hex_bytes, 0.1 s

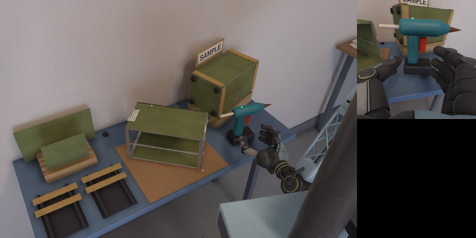R 322 885 924, -35 9 93, 94 0 35, 69, tips 0 -47 176, 30 45 178, 0 45 178, -30 45 178. Base. Camera 986, 2 65 76, 100 -3 0

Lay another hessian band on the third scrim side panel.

8008008648008008008CF800800800800800800800800800800800800800800800
